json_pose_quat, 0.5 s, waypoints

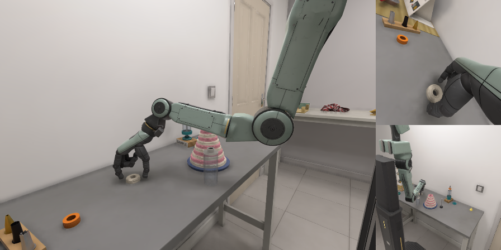R 543 270 25, 0 1 -100, 68 74 1, 43, tips 20 13 149, 19 98 150, 8 52 89, -13 48 79. Camera -10 541 329, 68 -70 -22, -72 -70 -3
{"arm": {"position": [0.543, 0.270, 0.025], "rotation": [0.000, 0.362, 0.932, 0.006], "gripper": 0.043, "thumb": [0.020, 0.013, 0.149], "index": [0.019, 0.098, 0.150], "middle": [0.008, 0.052, 0.089], "ring": [-0.013, 0.048, 0.079]}}

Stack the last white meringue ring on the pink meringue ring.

{"arm": {"position": [0.544, 0.270, 0.014], "rotation": [0.004, 0.365, 0.931, 0.007], "gripper": 0.025, "thumb": [0.020, 0.026, 0.148], "index": [0.020, 0.085, 0.149], "middle": [0.008, 0.051, 0.085], "ring": [-0.013, 0.048, 0.075]}}
